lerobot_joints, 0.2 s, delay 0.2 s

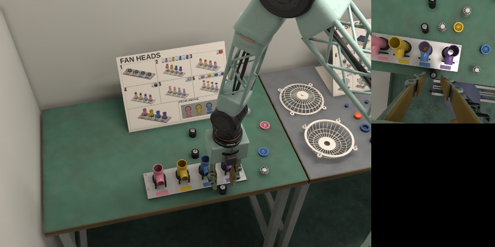R joints 44 45 127 -2 8 47, 459 -422 875, 0 0 -100, -100 0 0, 53. Torso joints 215. Base. Camera 758 382 2144, -14 -64 -75, -98 22 -1
{"j1.pos": 44.3, "j2.pos": 44.8, "j3.pos": 126.9, "j4.pos": -1.7, "j5.pos": 8.3, "j6.pos": 47.5, "grip.pos": 30, "t1.pos": 215.1, "forward.pos": 0.0, "left.pos": 0.0, "turn_left.pos": 0.0}

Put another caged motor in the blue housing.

{"j1.pos": 44.6, "j2.pos": 45.4, "j3.pos": 126.8, "j4.pos": -0.1, "j5.pos": 7.8, "j6.pos": 45.7, "grip.pos": 30, "t1.pos": 215.2, "forward.pos": 0.2, "left.pos": -0.1, "turn_left.pos": 0.0}
